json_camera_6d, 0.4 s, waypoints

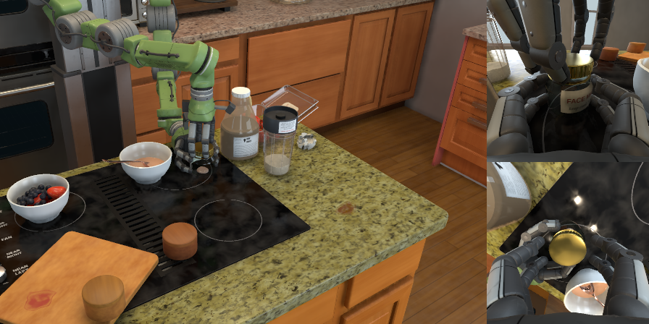R -115 -46 1409, -3 86 52, -10 51 -85, 70, tips 18 -43 146, 18 43 147, -18 43 147, -18 -43 146. L -117 -3 1442, 47 56 -68, -88 23 -42, 58, tips 19 39 146, 18 -36 146, -18 -38 146, -18 40 146. Camera 779, 3 -85 -52
{"right": {"position": [-0.115, -0.046, 1.409], "rotation": [0.994, 0.083, -0.071, -0.103, 0.512, -0.853], "gripper": 0.070, "thumb": [0.018, -0.043, 0.146], "index": [0.018, 0.043, 0.147], "middle": [-0.018, 0.043, 0.147], "ring": [-0.018, -0.043, 0.146]}, "left": {"position": [-0.117, -0.003, 1.442], "rotation": [0.080, -0.800, -0.595, -0.878, 0.226, -0.422], "gripper": 0.058, "thumb": [0.019, 0.039, 0.146], "index": [0.018, -0.036, 0.146], "middle": [-0.018, -0.038, 0.146], "ring": [-0.018, 0.040, 0.146]}}

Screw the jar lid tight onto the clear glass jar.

{"right": {"position": [-0.114, -0.045, 1.409], "rotation": [0.996, 0.074, -0.058, -0.088, 0.512, -0.855], "gripper": 0.070, "thumb": [0.018, -0.043, 0.146], "index": [0.018, 0.043, 0.146], "middle": [-0.018, 0.043, 0.147], "ring": [-0.018, -0.043, 0.147]}, "left": {"position": [-0.117, -0.002, 1.442], "rotation": [0.079, -0.794, -0.603, -0.882, 0.227, -0.414], "gripper": 0.044, "thumb": [0.019, 0.005, 0.135], "index": [0.020, 0.013, 0.125], "middle": [-0.016, 0.012, 0.124], "ring": [-0.016, -0.011, 0.125]}}
